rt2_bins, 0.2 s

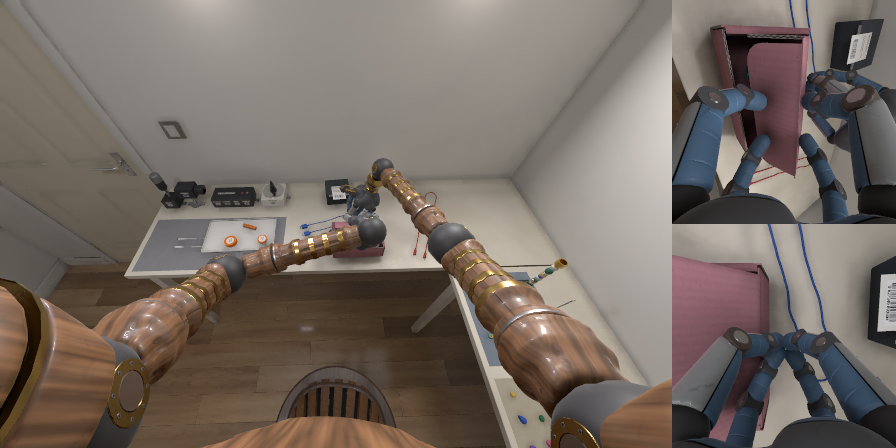R 820 -21 77, -7 33 -94, 78 -57 -26, 8, tips 0 -13 178, 11 -1 179, 0 15 177, -10 0 178. L 678 -45 157, 58 7 -81, 49 77 41, 65, tips 0 42 179, 42 0 179, -1 -42 178, -42 1 179. Base. Camera 113 6 944, 60 5 -80, 8 -100 0

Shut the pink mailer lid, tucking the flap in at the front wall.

0 128 128 128 128 128 128 249 128 128 128 128 128 128 128 128 128 128 128 128 127 128 125 129 123 128 171 128 128 128 127 127 128 129 128 129 128 128 128 128 128 128
